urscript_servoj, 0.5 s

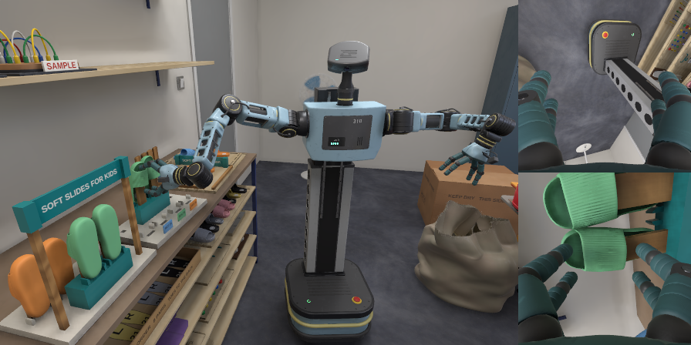R joints -40 119 -1 79 -128 93 135, 335 -751 188, -40 -90 -19, 19 12 -97, 67, tips 19 -42 131, 19 42 131, -19 42 131, -19 -42 131. L joints 102 118 -93 123 -68 105 -78, 242 413 138, -13 -37 -92, 6 -93 36, 112, tips 19 66 131, 19 -66 131, -19 -66 131, -19 66 131. Torso joints 655. Base. Camera 1332 -368 594, -93 0 -37, 1 100 -2
servoj([-0.7047, 2.0701, -0.0194, 1.3850, -2.2317, 1.6246, 2.3487]) # right
rq_move(102) # right
set_thumb([0.019, -0.042, 0.131]) # right
set_index([0.019, 0.042, 0.131]) # right
set_middle([-0.019, 0.042, 0.131]) # right
set_ring([-0.019, -0.042, 0.131]) # right
servoj([1.7858, 2.0575, -1.6218, 2.1430, -1.1795, 1.8304, -1.3577]) # left
rq_move(0) # left
set_thumb([0.019, 0.066, 0.131]) # left
set_index([0.019, -0.066, 0.131]) # left
set_middle([-0.019, -0.066, 0.131]) # left
set_ring([-0.019, 0.066, 0.131]) # left
set_torso([0.655])
set_base([0.000, 0.000, 0.0000])

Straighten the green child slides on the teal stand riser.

servoj([-0.6933, 2.0429, -0.0507, 1.3493, -2.2562, 1.5773, 2.3349]) # right
set_thumb([0.019, -0.041, 0.131]) # right
set_base([0.000, 0.000, 0.0001])
